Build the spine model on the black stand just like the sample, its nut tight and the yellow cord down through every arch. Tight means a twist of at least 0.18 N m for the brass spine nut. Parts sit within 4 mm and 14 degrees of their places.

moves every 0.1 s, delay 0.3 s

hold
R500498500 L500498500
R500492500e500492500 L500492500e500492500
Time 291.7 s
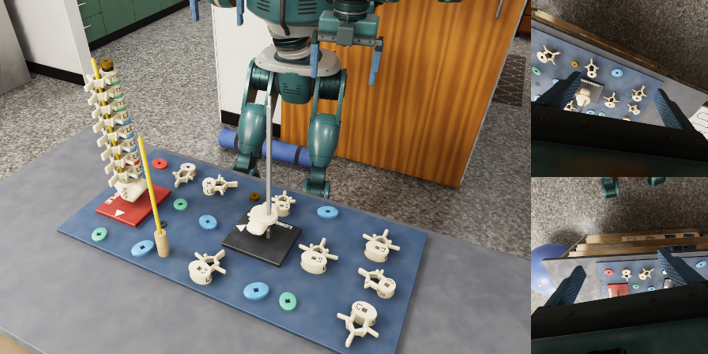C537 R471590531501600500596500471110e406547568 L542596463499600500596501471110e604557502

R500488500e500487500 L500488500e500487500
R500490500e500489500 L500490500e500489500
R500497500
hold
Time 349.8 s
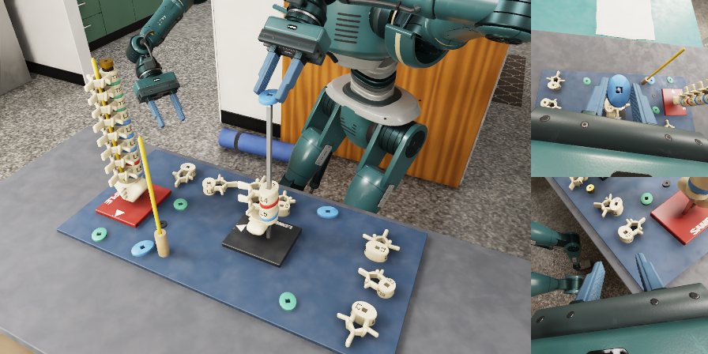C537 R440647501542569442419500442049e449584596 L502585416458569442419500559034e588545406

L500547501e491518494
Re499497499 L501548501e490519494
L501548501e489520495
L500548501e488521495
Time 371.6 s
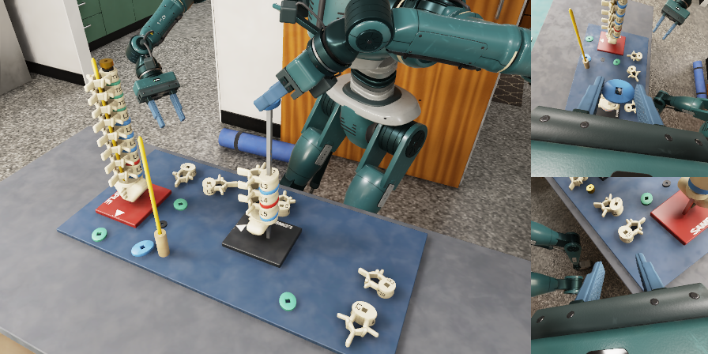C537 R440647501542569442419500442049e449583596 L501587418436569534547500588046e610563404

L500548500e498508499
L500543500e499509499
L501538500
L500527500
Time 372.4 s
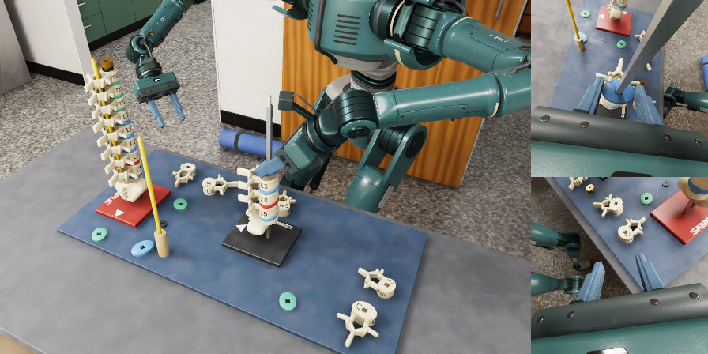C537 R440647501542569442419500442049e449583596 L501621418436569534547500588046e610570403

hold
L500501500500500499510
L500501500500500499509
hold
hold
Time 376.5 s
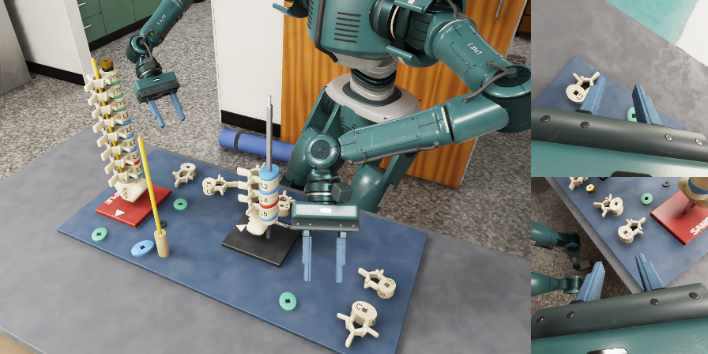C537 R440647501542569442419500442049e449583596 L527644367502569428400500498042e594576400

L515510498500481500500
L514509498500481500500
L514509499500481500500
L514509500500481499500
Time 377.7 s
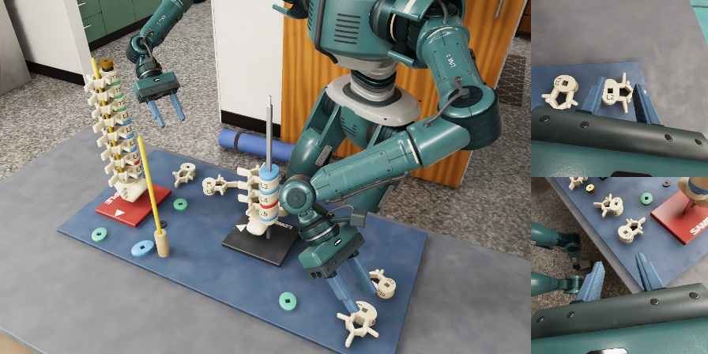C537 R440647501542569442419500442049e449583596 L545656367555570454435500424042e581585401

hold
hold
hold
L501510501500498500500
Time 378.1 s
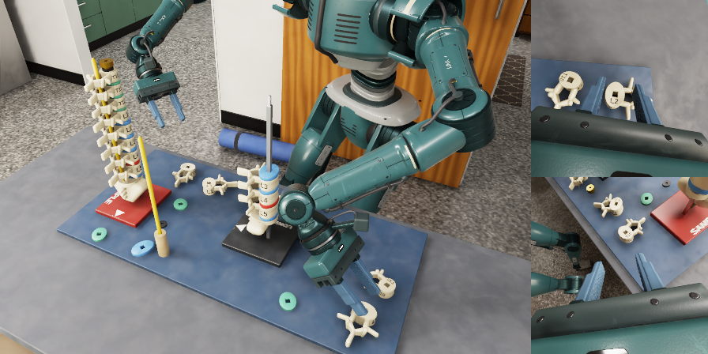C537 R440647501542569442419500442049e449583596 L547657367559570459443500418042e580585401

L502518502500495500500
L501519502
L500514501
hold
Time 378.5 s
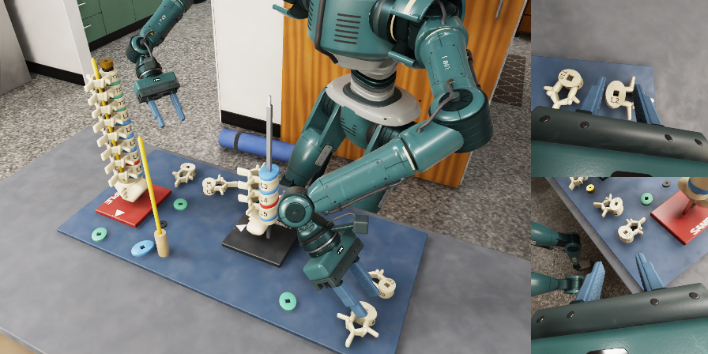C537 R440647501542569442419500442049e449583596 L547660367560570460444500417042e579586402

hold
L500500500
hold
L500500500500500500482
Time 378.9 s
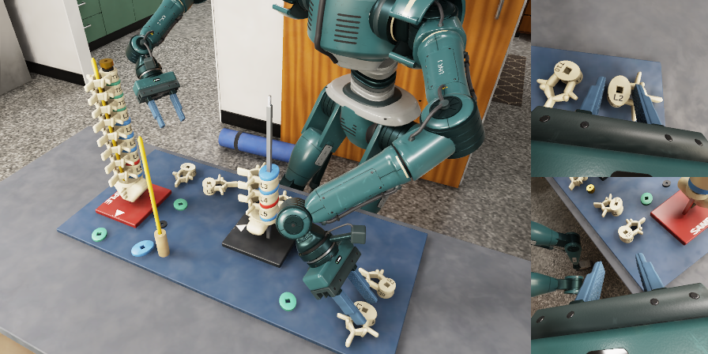C537 R440647501542569442419500442049e449583596 L547665368561569462446500416042e577589403

hold
hold
hold
L500498500
L500485500
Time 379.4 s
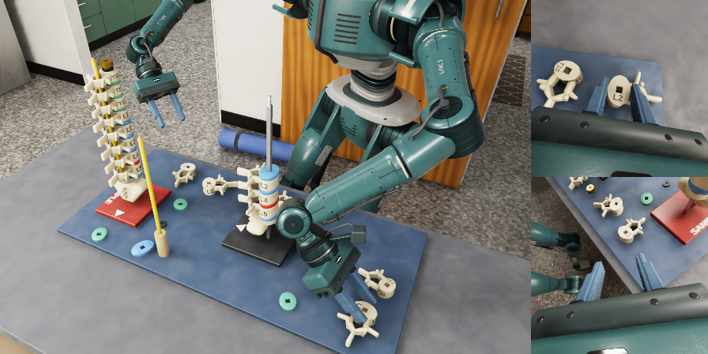C537 R440647501542569442419500442049e449583596 L547665368561569462446500416033e577589403

L499471500499501500500
L495466501500508500500
L492466504500514500500
L491467507500517500500
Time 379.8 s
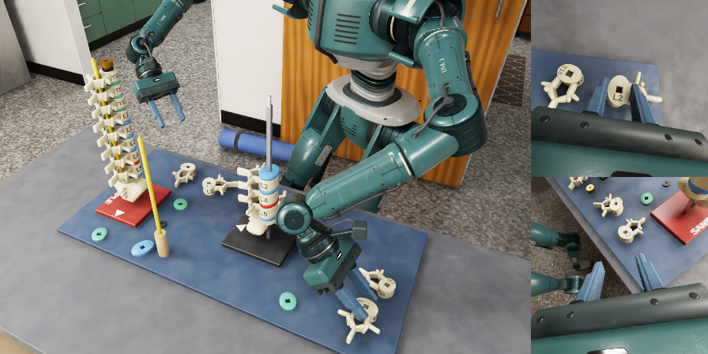C537 R440647501542569442419500442049e449583596 L547661368561570461446500416032e578588402

L490467509500519500500
L491467511500519499500
L492467514500518500500
L493467516500518500500
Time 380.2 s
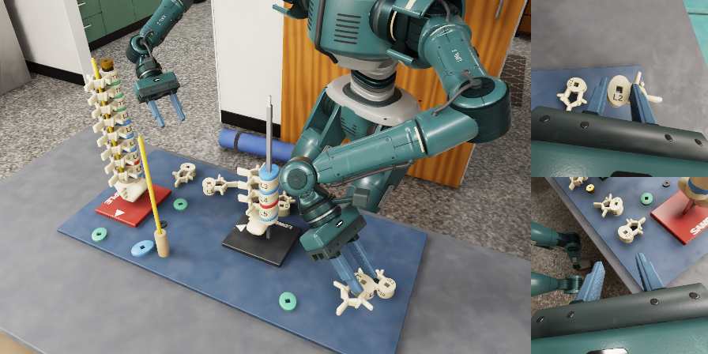C537 R440647501542569442419500442049e449583596 L544646370550570449429500430032e584581401

L493466516500518500500e517486501
L493466518500518500500e514485502
L493466520500518499500
L493465521500519499500
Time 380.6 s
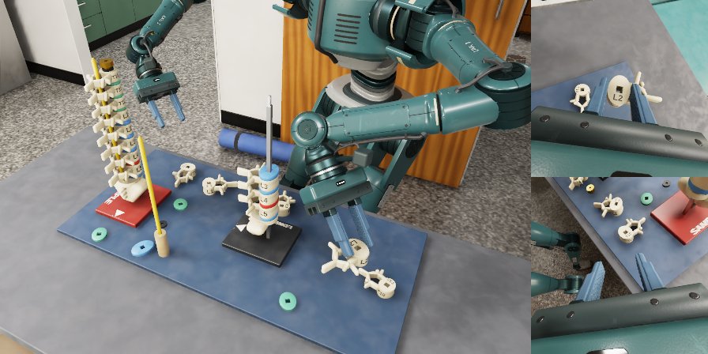C537 R440647501542569442419500442049e449583596 L540629377532570436410500456032e594573400

L492464522500519500500
L492464523500518500500
L492464525500518500500
L491464526500518500500
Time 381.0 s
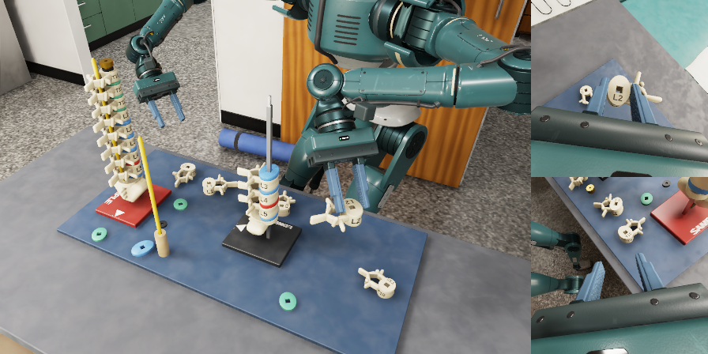C537 R440647501542569442419500442049e449584596 L537616385515569430402500479032e599569401

L491463528500518500500
L490463529500518500500e502483502
L488462531500519500500
L486462533501518500500
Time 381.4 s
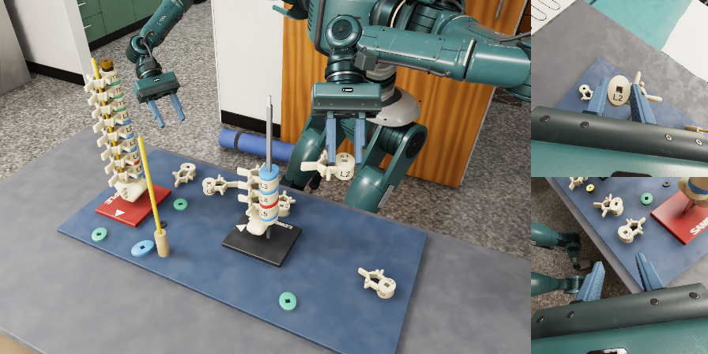C537 R440647501542569442419500442049e449583596 L533598398492569428401500511032e603564403

L484463534501518500500
L480465536500516500500e481475504
L475468536500514500500e476466508
L468477533500509500500e469458514
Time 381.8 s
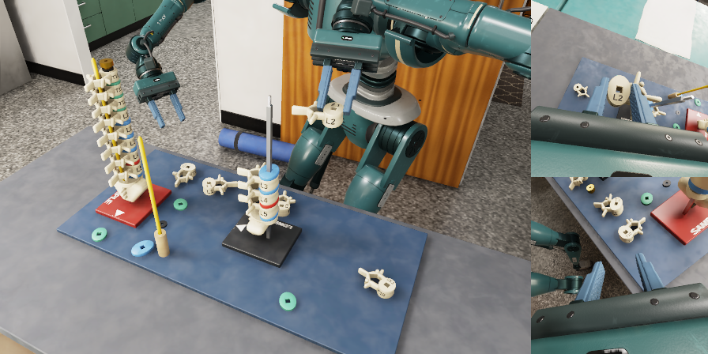C537 R440647501542569442419500442049e449583596 L528581412473569433407500538032e601555404

L462487528e462458518
L464499518500497500500e461467518
L470507509500493500500e464481514
L484507502
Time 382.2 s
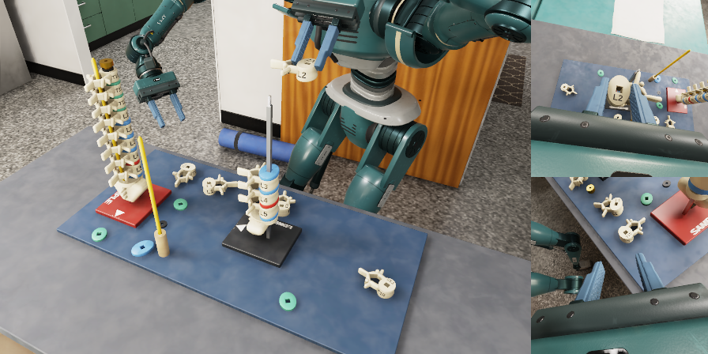C537 R440647501542569442419500442049e449583596 L514571427464569437413500550032e587539409

L495503500500498501500
hold
hold
L497500487
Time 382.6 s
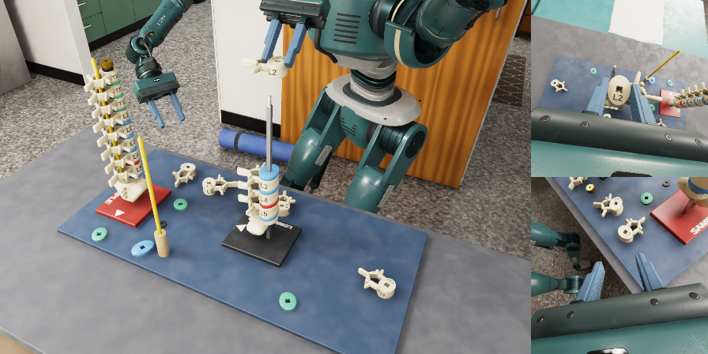C537 R440647501542569442419500442049e449583596 L506573429468569435410500544032e577534413

L493501475
L492502470
L493502472
L496504483
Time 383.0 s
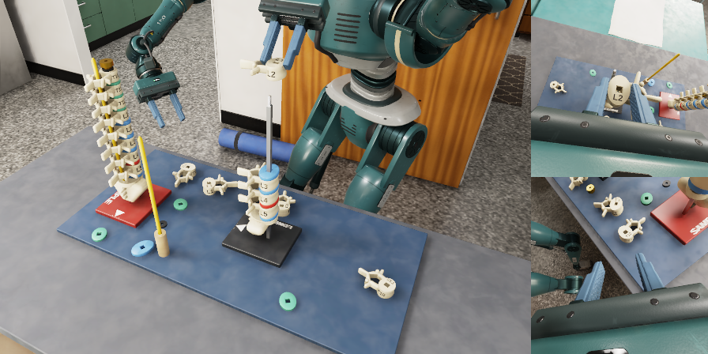C537 R440647501542569442419500442049e449583596 L505573425468569435410500544032e578535412

L498506493
L499510499
L500513500
L501519500
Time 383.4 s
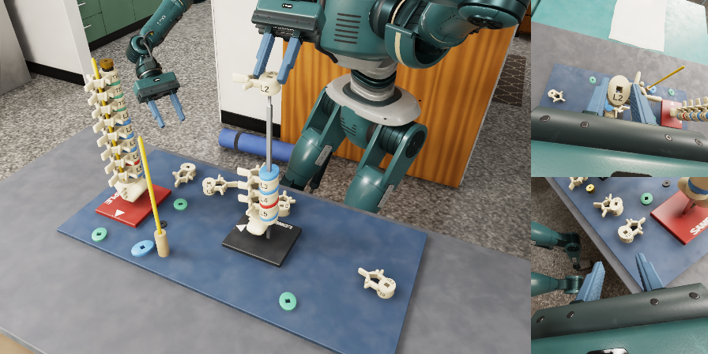C537 R440647501542569442419500442049e449583596 L503575416468569435410500544032e581539409

L500524500e498506497
L500533500e496509496
L500541500501501500500e494514495
L500547500
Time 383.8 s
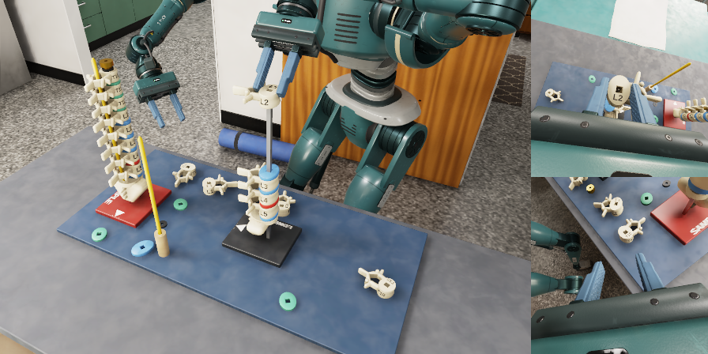C537 R440647501542569442419500442049e449583596 L503582416468569435410500544032e581542408

L500548500
L500546501
L500540501
L500528501e492510499
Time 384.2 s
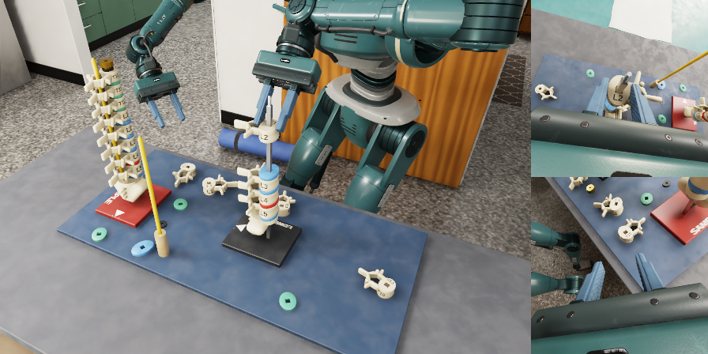C537 R440647501542569442419500442049e449583596 L502603415468569436410500544032e577550405

L500517500
L500508500
hold
hold
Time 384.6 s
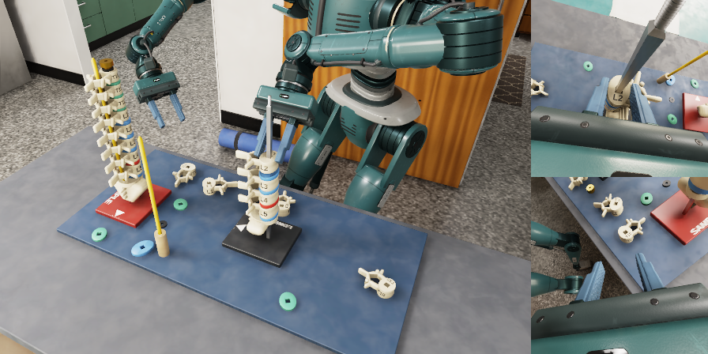C537 R440647501542569442419500442049e449583596 L502615415468569435410500544032e574555404

R507500498500505500500 L501500500500500500510
R514501496500510500500 L501499502500500500508
R519501495500513500500 L505490510
R522500494500515500500 L508479519
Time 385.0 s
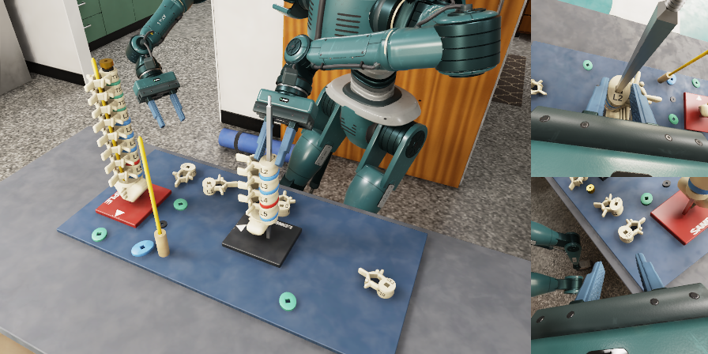C537 R441647501541569440417500444049e449583597 L502616415468569436410500544034e574556404

R523500494500516500500 L508475527500502500500
R522500494500516501500 L504479531500506500500
R520500494500515500500e499484500 L495490528500510500500
R518500495500513500500e497483496 L487500523500512500500
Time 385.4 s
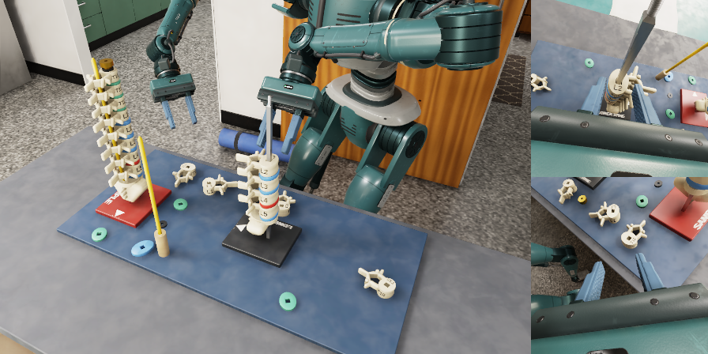C537 R450647498526570433407500463049e451580603 L505609423467569436411500545040e572552405

R517500496500511500500 L483506522500514499500
R516500497500510499500e500502500 L482508523500516499500e488501503
R511499497500509499500e501510503 L482509524500518500500e490500503
Re501507502 L482510523501519500500
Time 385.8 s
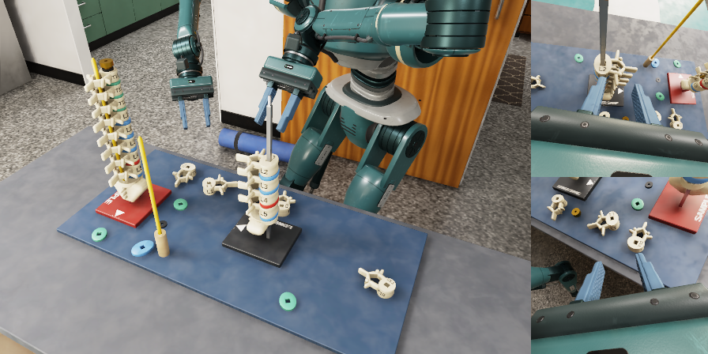C537 R459647496512570429402499482049e451574602 L501608434457569442420500560040e567550408

R500500499 L484512520501519500500
L486513518500518501500
L488514517500518501500
L491515515500519500500
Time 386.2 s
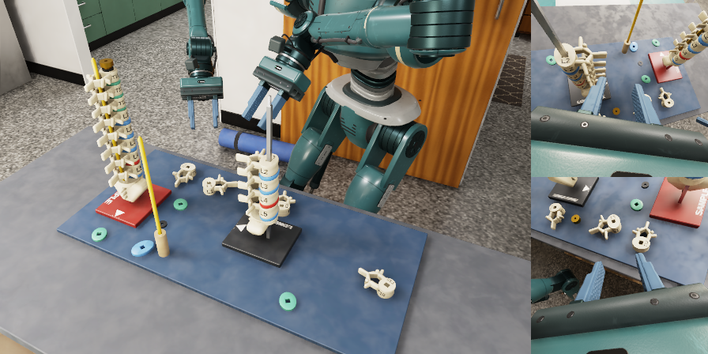C537 R461647495508570429401500490049e451577602 L494611443445570455437500578040e564550408

L493516512501519500500
L496517510501519500500e512509495
L500518509500518500500
L503519508500518500500
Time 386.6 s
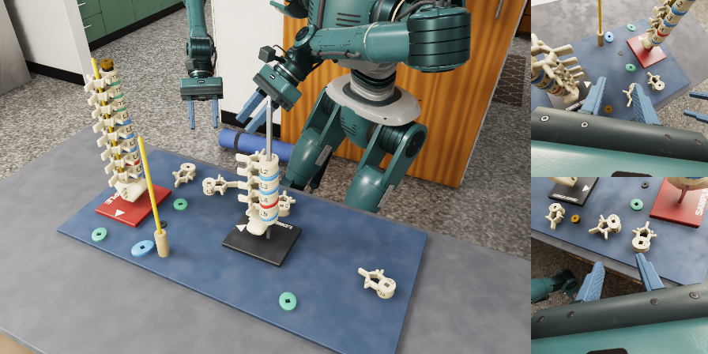C537 R461647495508570429401500490049e451577602 L489618450434569471461501592040e564555407

L507520507501519500500
L511521505501519500500e529524491
L515522503500518500500e534529491
L518523501500518501500e537527494
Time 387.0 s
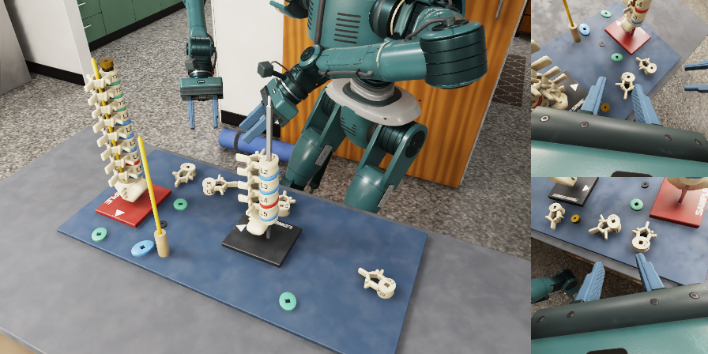C537 R461647495508570429401500490049e451577602 L490627454429570494491500600040e572561403

L523524500500518501500e540522497
L528525499500519500500e542517500
L530525498500518499500e540513502
L528521497500515500500e534508504
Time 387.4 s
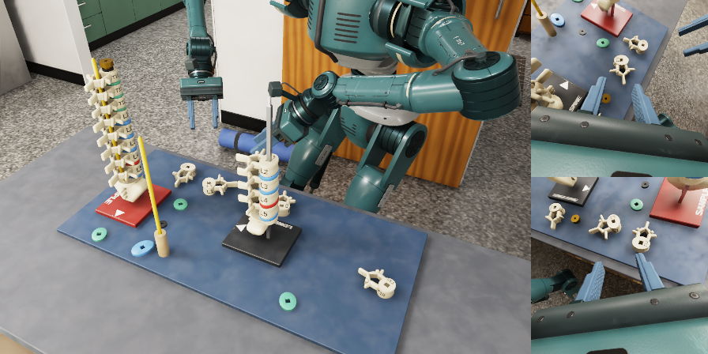C537 R461647495508570429401500490049e451577602 L496636455429569511516500599040e584571400

L522516498500510500500e523505504
L511507499500505500500
L503502500
L500500500
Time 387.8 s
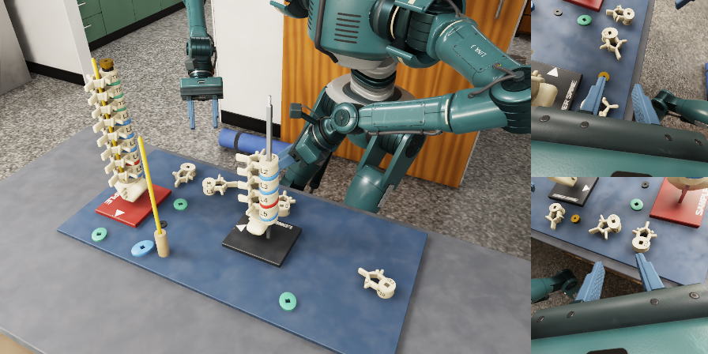C537 R461647495508570429401500490049e451577602 L508646454433569528538500592040e601577401

hold
B500499501
B500497505
B500493512
B500489520
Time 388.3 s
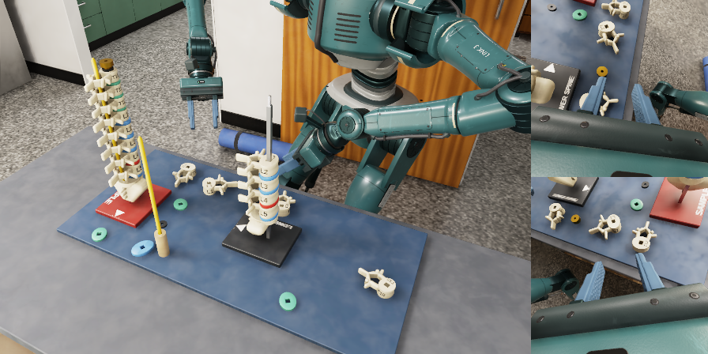C537 R461647495508570429401500490049e451577602 L510647454434569529541500591040e603577402

B501485527
B501481533
B501478539
B501475545
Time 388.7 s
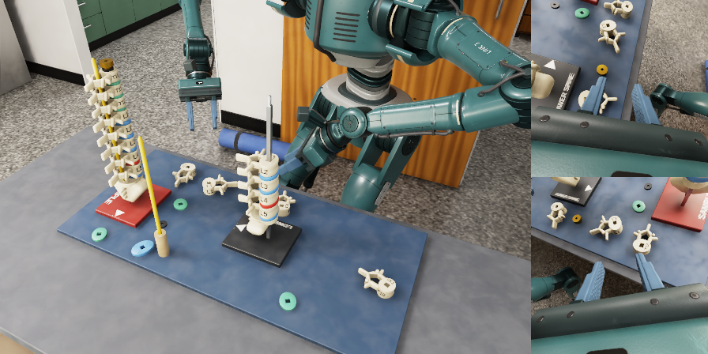C537 R461647493512570429401500484049e444577599 L512647454433569526536500593040e608577408

B502472550
B502469555
B502467559
B503466562
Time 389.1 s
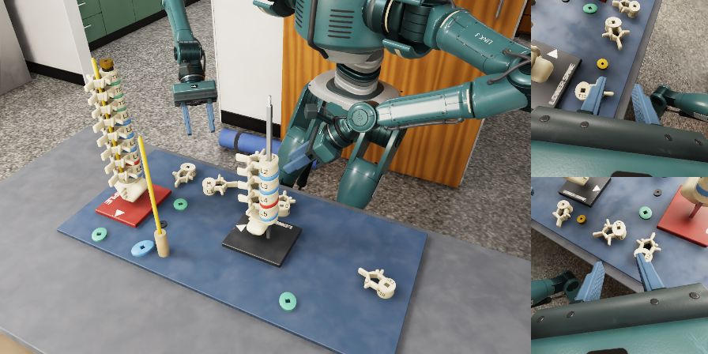C537 R460647488520570431404500473049e434577594 L515647456430569518525500597040e615577418

B503464565
B503463567
B503462568
B503462568
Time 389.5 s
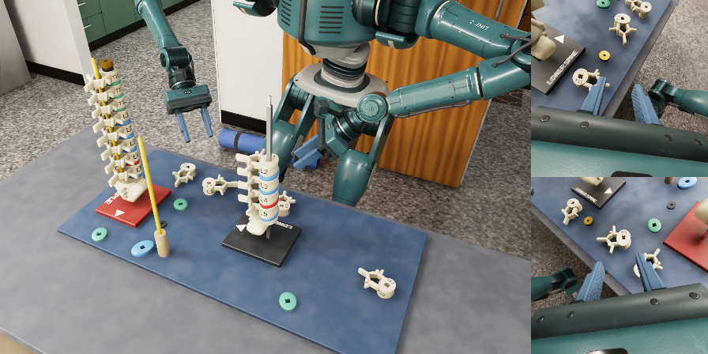C537 R460647481532570436410500456049e416577580 L520647459428569505507500600040e625577439

B503462568
B503463567
B503464565
B502465562
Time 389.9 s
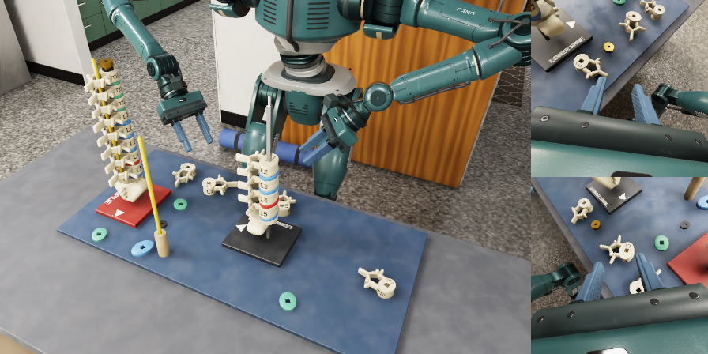C537 R462647471546570445423500436049e394577555 L525647464429569488484500599040e632577472

B502467559
B502470555
B502473550
B501475544
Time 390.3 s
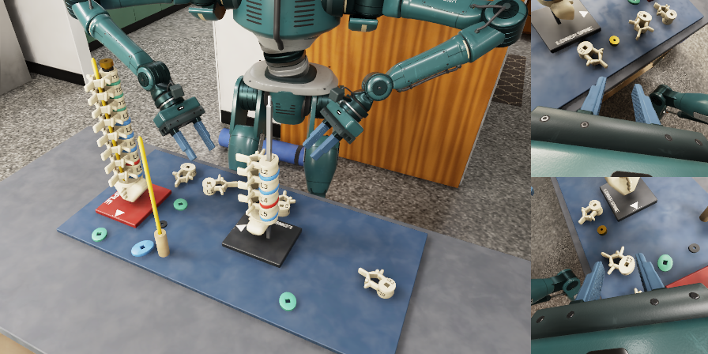C537 R465647465555570453435500424049e385577538 L528647468432569476467500594040e632577491

B501478538
B501482532
B501486526
B500490519
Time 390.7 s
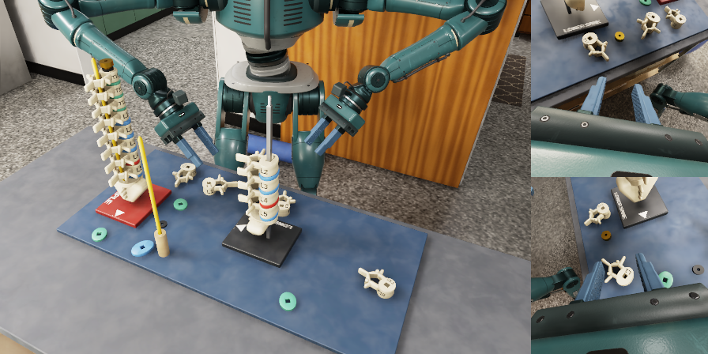C537 R468647460561570462446500416049e378577520 L531647472436569467454500589040e630577512

B500494512
hold
hold
hold
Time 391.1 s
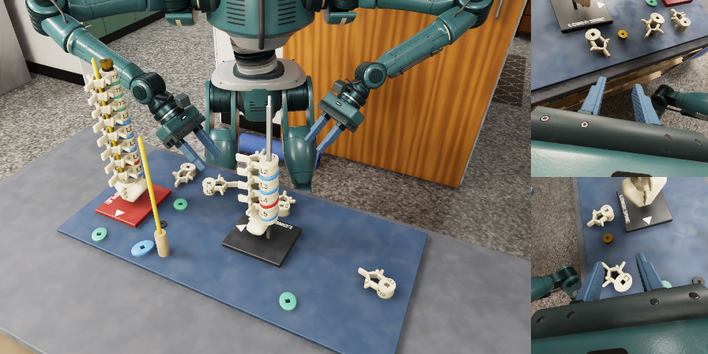C537 R470647458563570466453500412049e375577510 L531647474439570462447500585040e627577522

hold
R500501517500502500512 L511500501500500500515
R497500534500504500500 L522500501e509496524
R485494539499506500500 L530500501e510499531
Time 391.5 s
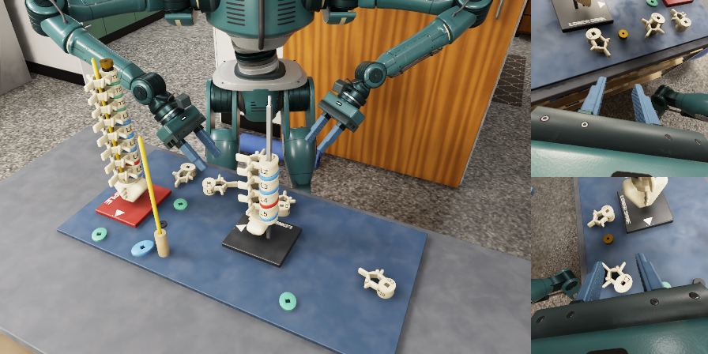C537 R470647457563570466453500412049e375577509 L532647474439570462447500585040e627577523

R471489535499507500500 L532502500e509501533
R459486525500507500500 L527501500e507503529
R452484516501506500500 L521499500e505503522
R450483507501505500500 L511499500
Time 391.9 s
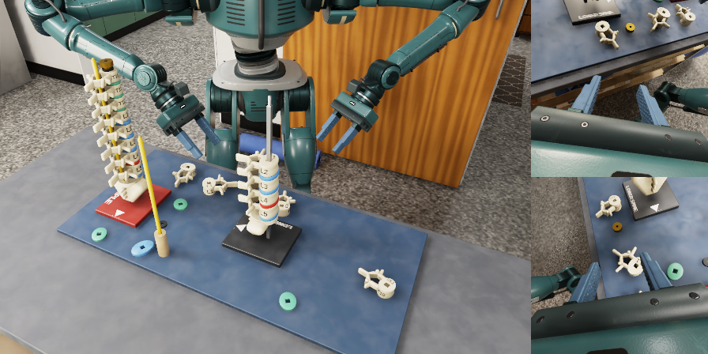C537 R463645473560569461446500416061e367579525 L543647475439569462447500585055e631576535

R450483500500504500500 L503500500
R449483495500503500500
R449483491500503500500
R449483488500503499500e505506528
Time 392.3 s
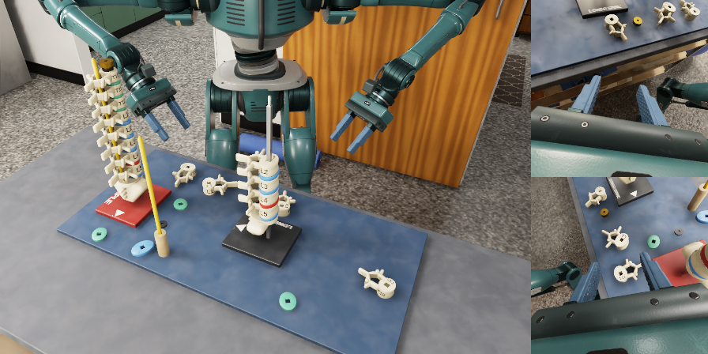C537 R445638477557570457439500420061e363577548 L549647475439569462447500585055e632577541

R450484485500503499500
R451486482500502500500 L500500500
R452487479500502501500
R453488475500502500500
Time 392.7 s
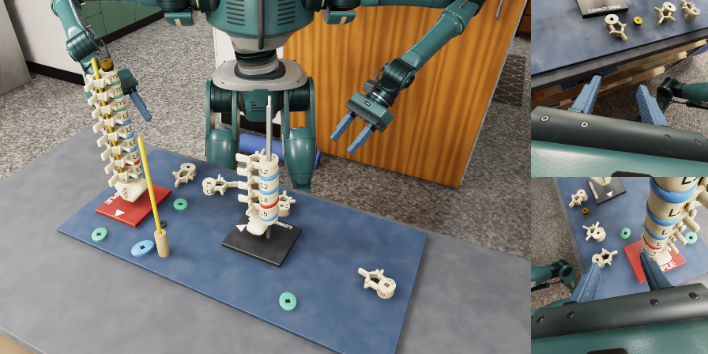C537 R420630472555569454435501424061e365578567 L549647475439569462447500585055e632577541

R455490471
R459494466
R465499461
R477505456500499501500
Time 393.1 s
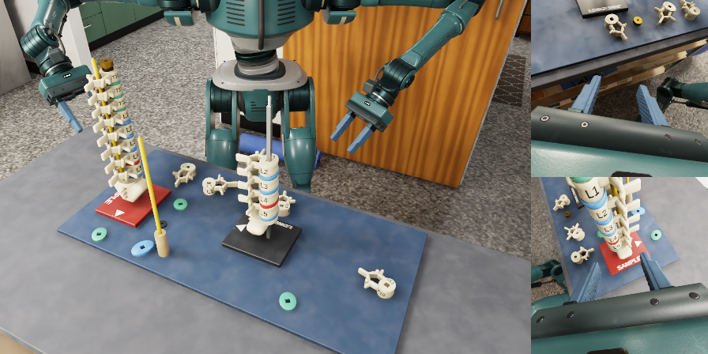C537 R399625461554569452434501425061e364578562 L549647475439569462447500585055e632577542

R490512452500497501500
R506520454500496500500
R519525458500495500500e509497447
R529527464500495501500e512499452
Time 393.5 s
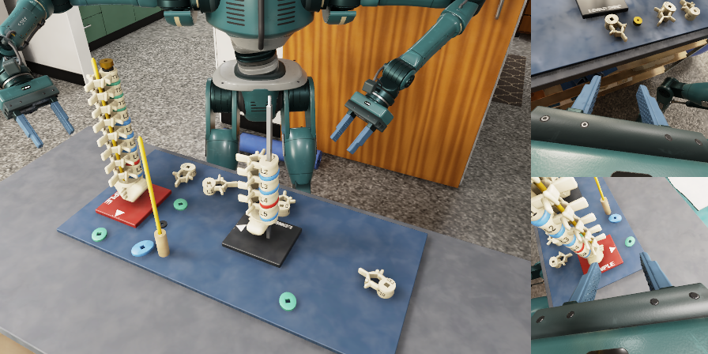C537 R388626443555569454436500423061e364575542 L549647475439569462447500585055e632577542

R535528468499495501500e515503457
R538529473499495501500
R541529476500495500500
R542529478500496500500
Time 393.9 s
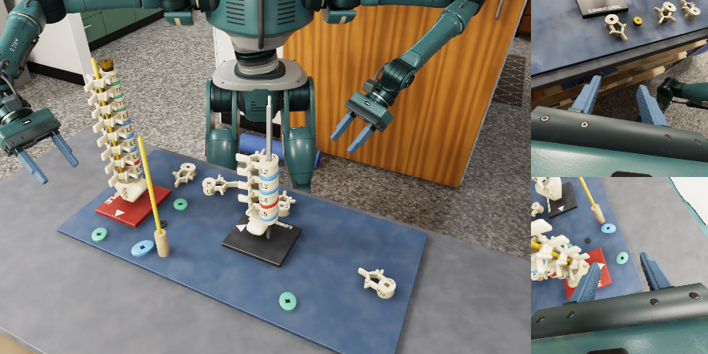C537 R399637426559569458442500418061e369575520 L549647475439569462447500585055e632576541

R543528480500496501500
R543527483500495501500
R543527484500495500500
R537523486500496500500
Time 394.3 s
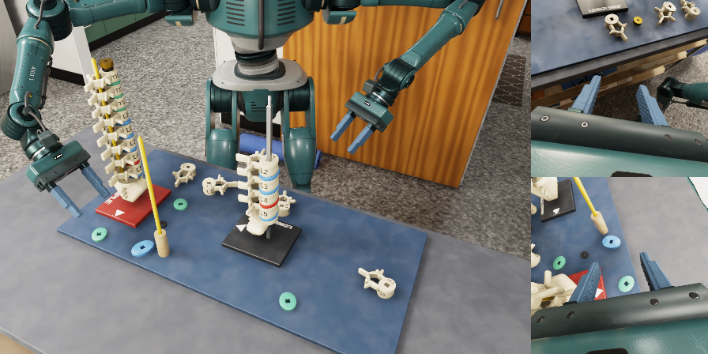C537 R415648417561569462447500415061e375579509 L549647475439569462447500585055e632577542

R529517489
R516509494499499500500
hold
R499500501500500500500
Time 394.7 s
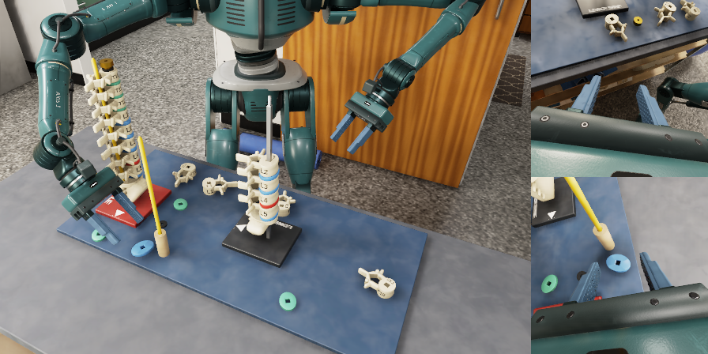C537 R432659411564570467454500411061e386586496 L549647475439569462447500585055e632577542

hold
R500500500500501500500
R502500500500505500500
R503500501500510500500e493491505
